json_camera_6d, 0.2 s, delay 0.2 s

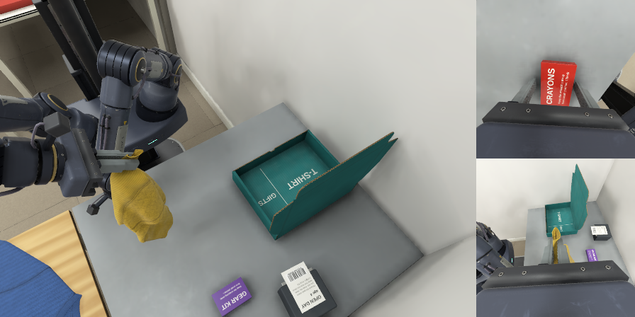R -203 5 563, 66 0 75, 50 75 -44, 7. L -368 163 1028, 0 51 86, -74 -58 35, 78. Base. Camera 985, 0 -51 -86
{"right": {"position": [-0.203, 0.005, 0.563], "rotation": [0.559, -0.666, -0.494, 0.499, 0.746, -0.441], "gripper": 0.007}, "left": {"position": [-0.368, 0.163, 1.028], "rotation": [-0.675, 0.634, -0.377, -0.738, -0.580, 0.346], "gripper": 0.078}, "base": [0.000, 0.000, 0.000]}

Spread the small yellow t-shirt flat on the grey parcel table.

{"right": {"position": [-0.203, 0.005, 0.563], "rotation": [0.559, -0.667, -0.493, 0.500, 0.745, -0.441], "gripper": 0.006}, "left": {"position": [-0.368, 0.163, 1.027], "rotation": [-0.675, 0.631, -0.382, -0.738, -0.583, 0.340], "gripper": 0.070}, "base": [0.000, 0.000, 0.000]}
